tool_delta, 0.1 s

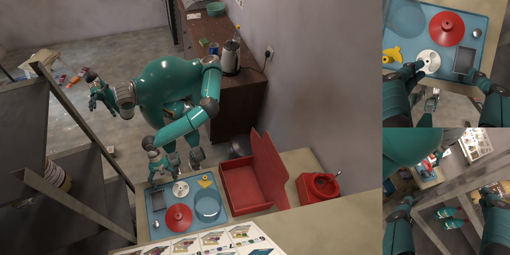R -509 831 732, 42 23 -88, -34 -86 -39, 126, tips 0 -75 146, 12 74 147, -12 74 147. L -189 999 404, 16 91 -38, -92 -1 -40, 84, tips 0 51 145, 12 -50 147, -12 -50 147. Base. Camera 1132, -5 81 59, 100 6 0

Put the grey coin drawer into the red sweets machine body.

R499500499500500500500t500500500i500500500m500500500 L499500500500500500501t500500500i500500500m500500500 B525502455
